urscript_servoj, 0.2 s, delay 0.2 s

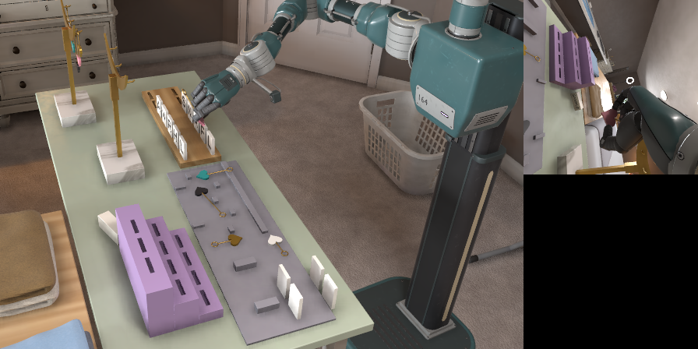R joints 86 79 -98 118 22 -25 28, 588 -274 997, 67 -21 -71, 61 71 36, 19, tips 17 23 106, 17 70 107, 6 45 63, -10 43 56, -22 42 51. Torso joints 676. Base. Camera 1089 936 1786, -40 -70 -59, -88 47 5
servoj([1.5043, 1.3834, -1.7142, 2.0549, 0.3804, -0.4326, 0.4873])
rq_move(205)
set_thumb([0.017, 0.023, 0.106])
set_index([0.017, 0.070, 0.107])
set_middle([0.006, 0.045, 0.063])
set_ring([-0.010, 0.043, 0.056])
set_little([-0.022, 0.042, 0.051])
set_torso([0.676])
set_base([0.000, 0.000, 0.0000])

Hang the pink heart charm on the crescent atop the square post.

servoj([1.4426, 1.4269, -1.7021, 1.7716, 0.2858, 0.0519, 0.1630])
rq_move(245)
set_thumb([0.017, 0.030, 0.104])
set_index([0.018, 0.061, 0.105])
set_little([-0.021, 0.042, 0.052])
set_base([0.000, 0.000, 0.0001])
